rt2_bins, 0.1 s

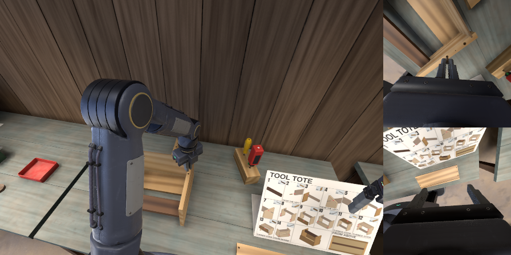R 390 -321 396, -1 0 -100, -1 -100 0, 100. L 455 217 224, 0 0 -100, 85 -52 0, 6. Base. Head 23 42. Camera 50 32 850, 68 29 -67, 38 -92 0

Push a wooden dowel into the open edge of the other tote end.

0 128 128 128 128 128 128 24 128 128 124 128 128 128 255 128 128 128 128 128
